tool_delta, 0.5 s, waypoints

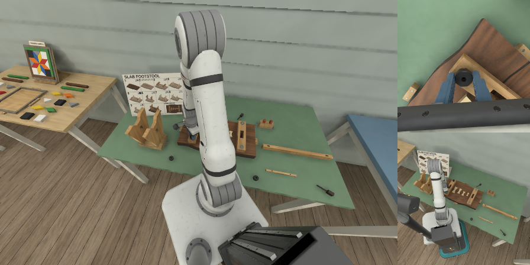R -42 685 465, 0 100 0, -53 0 85, 29. Base. Camera 777, 0 81 59, 100 0 0

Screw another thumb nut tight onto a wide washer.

R500500500499501630471
